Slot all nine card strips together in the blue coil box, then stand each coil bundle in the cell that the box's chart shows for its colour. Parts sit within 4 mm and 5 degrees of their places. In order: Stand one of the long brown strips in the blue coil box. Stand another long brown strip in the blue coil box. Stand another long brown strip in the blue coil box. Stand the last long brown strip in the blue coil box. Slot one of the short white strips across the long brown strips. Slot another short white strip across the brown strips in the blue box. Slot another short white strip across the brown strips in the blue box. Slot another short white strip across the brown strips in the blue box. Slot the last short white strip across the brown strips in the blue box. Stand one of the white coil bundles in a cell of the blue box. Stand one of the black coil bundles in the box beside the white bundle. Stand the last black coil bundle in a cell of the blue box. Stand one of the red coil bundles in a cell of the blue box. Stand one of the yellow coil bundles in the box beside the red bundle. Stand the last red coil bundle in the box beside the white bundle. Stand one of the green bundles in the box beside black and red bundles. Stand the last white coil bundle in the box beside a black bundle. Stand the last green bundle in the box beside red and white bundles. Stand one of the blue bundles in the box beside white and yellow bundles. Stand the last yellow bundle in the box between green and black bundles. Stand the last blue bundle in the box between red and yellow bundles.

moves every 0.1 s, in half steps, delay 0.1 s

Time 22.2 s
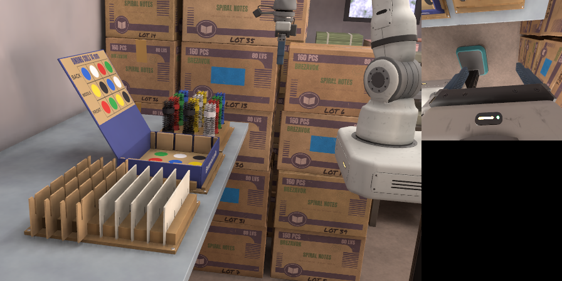C516 R560544634500600500515500599110e605444564

hold
B504500504
B513500514
B525501528
B534501541
B538501549
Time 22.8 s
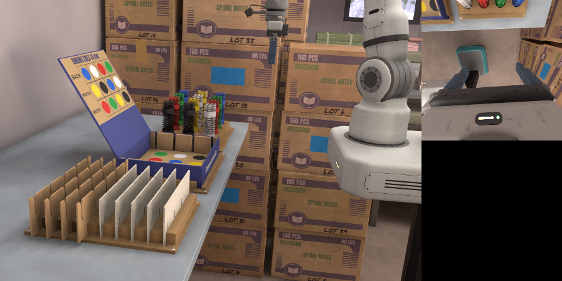C516 R546544632500600500511500599110e595444563

R500500500 B536501552
B530502548
B518502536
hold
hold
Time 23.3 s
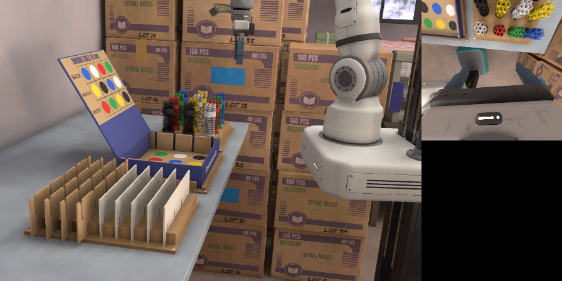C516 R524544625501600500500500600110e580444562

R506498501
hold
hold
hold
hold
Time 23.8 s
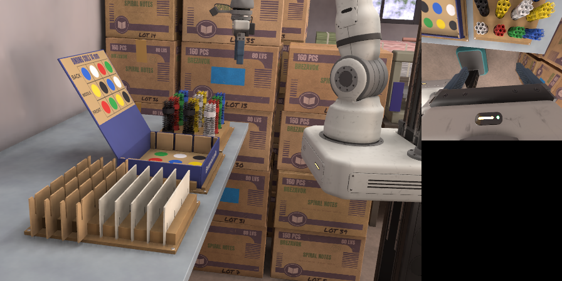C516 R525544625500600500500500600110e580444562

hold
hold
hold
R495502492500502500460 B500500500
R487504483500506500460
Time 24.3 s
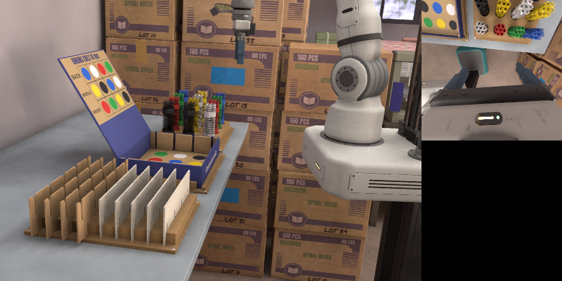C516 R525544624500600500501500600110e580444562

R475508465500512500460
R462510448500520500500
R448516429500528500500
R439518417499532502500
R435520412499534502460
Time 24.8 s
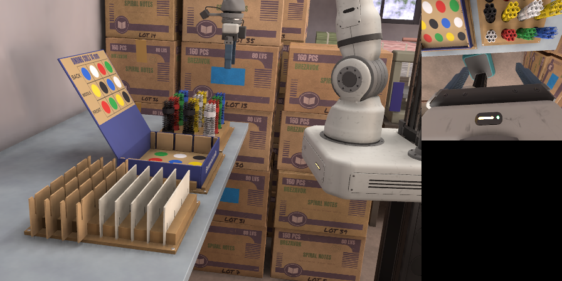C516 R514548609500600500521500598100e577443558

R435520412499534502460
R435520412499532502460
R434520409497530501460
R434520409497530501460
R431522410499530502460
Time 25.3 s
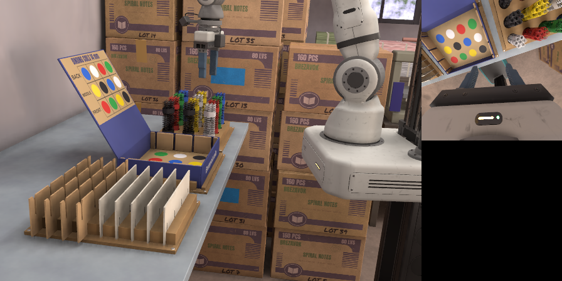C516 R497553586500600500548500588055e569445554

R431522410499532502467
R433520408500532500500
R434520409500532500500
R434520409499532502500
R434520409499534502500
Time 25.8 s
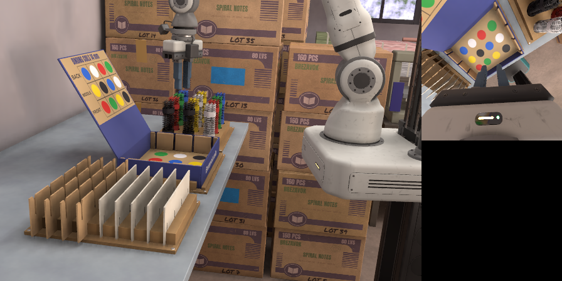C516 R479559562500600501571499570022e556449549

R431520410497534501500
R431520410497532501500
R433520411499532502500
R434520409499534502500
R433520408499534502500
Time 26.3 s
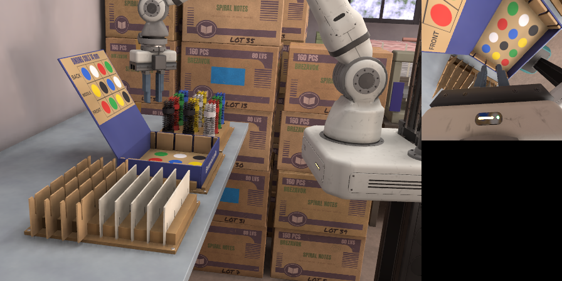C516 R462564538500600500589500545022e541457541

R431522410499532502500
R433522411499532502500
R436522410499532502500
R436522410500532500500
R433524411500532500500
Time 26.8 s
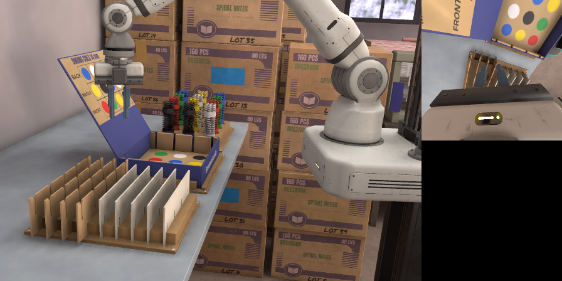C516 R444570514500600500599500517022e526470529

R433524411499534502500
R435524412499534502500
R438524414499530502500
R447528427499526502500
R458528443499522502500
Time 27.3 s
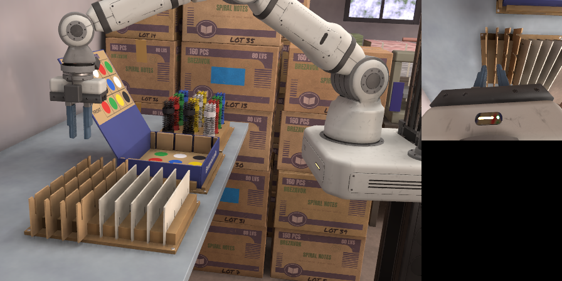C516 R428577491500600501599500488022e513491517

R473522464499514502500
R486516482499506502500
R495508492
R499504497
R500502500
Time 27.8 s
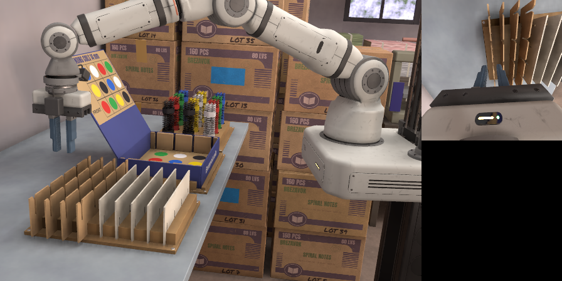C516 R424581486500600500598501482022e510499514

hold
hold
hold
R500512496
R501526491
R501546487499500497500
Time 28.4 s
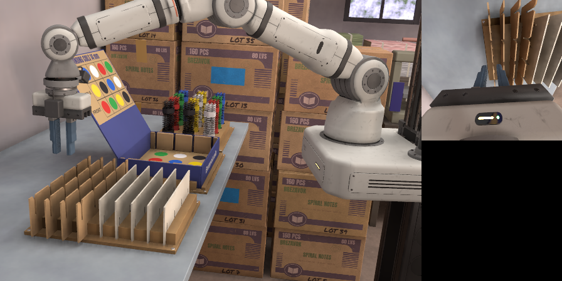C516 R424584485500600500598500482022e509500514

R501560487
R501568491
R499566497
R500552500
R502534501
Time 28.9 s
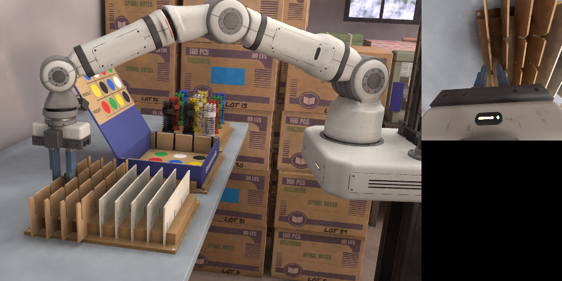C516 R424600483501600500598499482022e506509512

R502516501
hold
hold
R500498500500502500478
hold
R500498500500500500500
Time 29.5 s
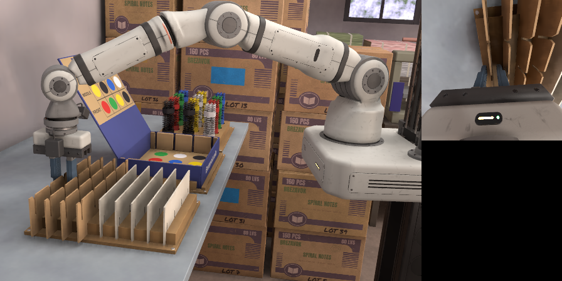C516 R424602483501600500598499481022e506510512

hold
hold
hold
hold
hold
R500488500
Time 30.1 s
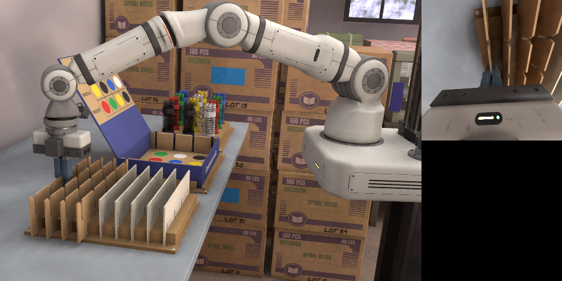C516 R424602483501600500598499481003e506510512

R500474500
R503446499
R502422501
R503402502
R505392508
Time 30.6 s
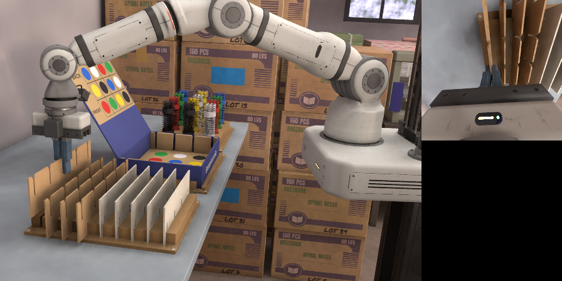C516 R424586483501600500598499481003e509502513

R509390520
R514398535
R523416557
R531434574498500499500
R538456590497500501500
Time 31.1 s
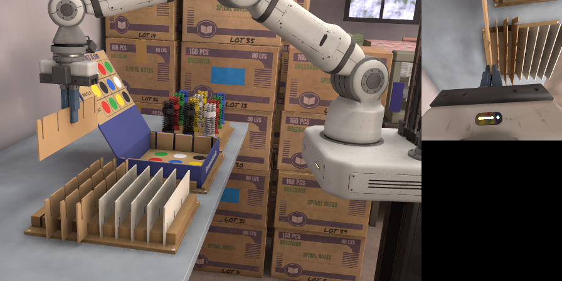C516 R429562495501600499598499481003e516485520

R542476599497500501500
R543492605
R542498606498500499500
R544500608
R545498606499500502500
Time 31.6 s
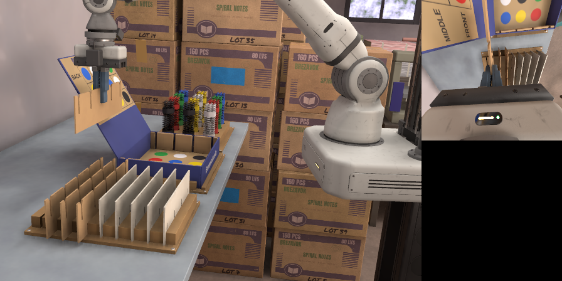C516 R440559522500600497598499481003e527469535

R543498605499500502500
R543500605
R543504605498500499500
R542510602
R538528594499500502500
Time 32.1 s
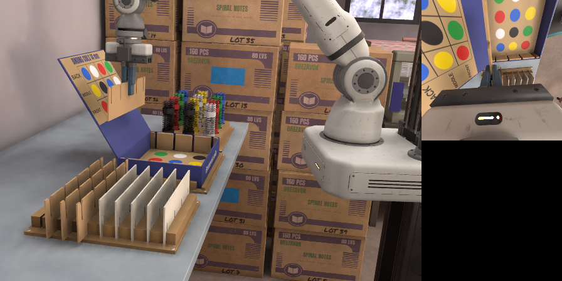C516 R451560550499600495598500481003e536461547

R533548580499500502500
R523564557
R514568535
R507554516
R501536506
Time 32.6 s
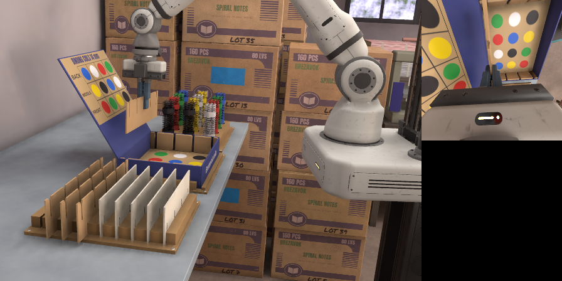C516 R456575563499600494598500481003e534464554

R500516500
R500508500
hold
hold
R500500500
hold
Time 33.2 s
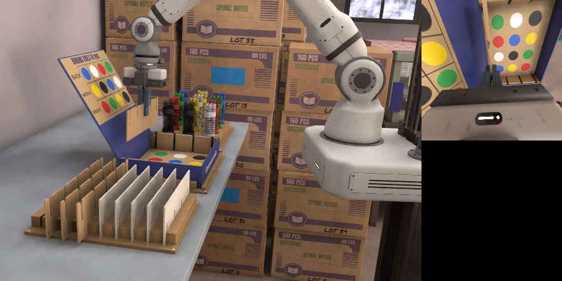C516 R456578563499600494598500481003e532465554

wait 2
R498512499498500499500
R496524500
R496532500
R498530499
R500526500500500500500
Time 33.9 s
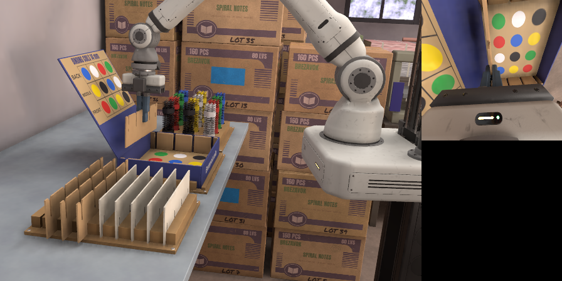C516 R456584563499600494598500481003e529468555

R501520503
R501518506
R503518507
R502522504503500499500
R501530498504500498500
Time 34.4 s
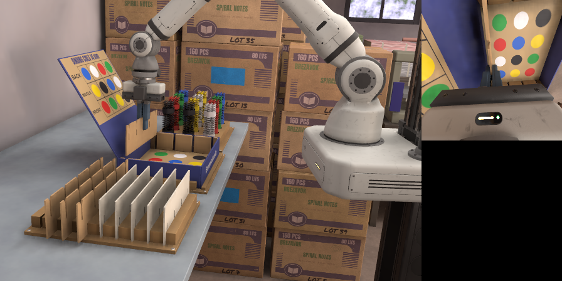C516 R456589564499600495598500482003e527470555

R499540494506500499500
R500550496507500497500
R500548496506500499500
R500542496
R501532498
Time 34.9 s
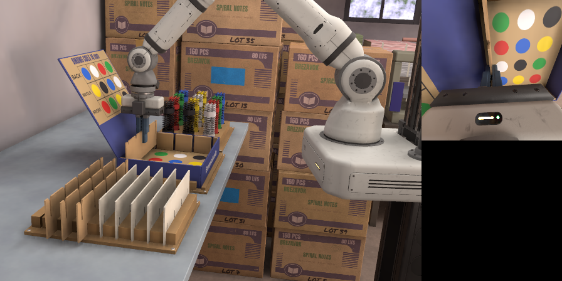C516 R456599564500600499598500481003e522475554

R501524498
R501516498
hold
hold
R500500500500500500500
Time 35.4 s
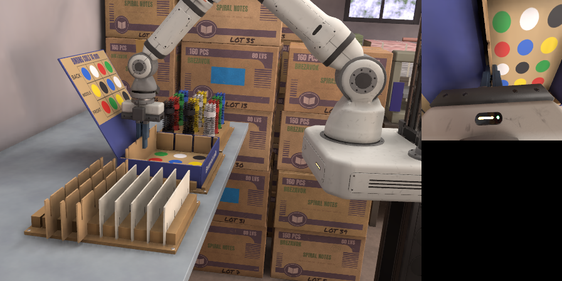C516 R456601564500600500598500482003e521476554

hold
hold
hold
R500500500500500500510
hold
hold
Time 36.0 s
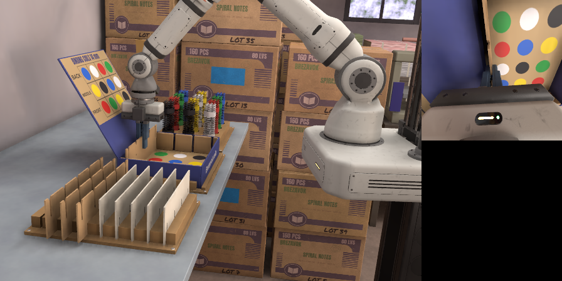C516 R456601564500600500598500482009e521476554

hold
R500496500
R501490498
R501474498
R502448497
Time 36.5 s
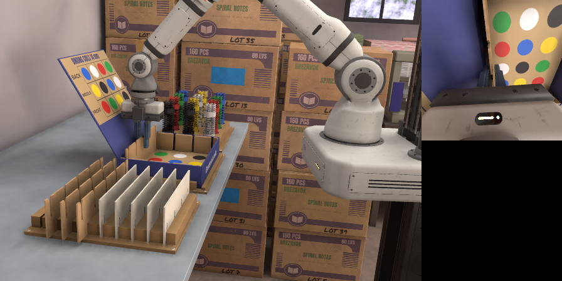C516 R456600563500600500598500481013e522475554

R499428490498500499510
R492420471
R485432448
R478454422
R472476405
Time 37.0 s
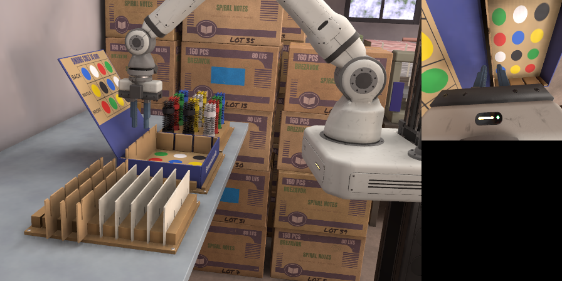C516 R454582555500600499598499481023e528468548

R469492395
R468498393
R468500393500500500500
R468500393
R468500393
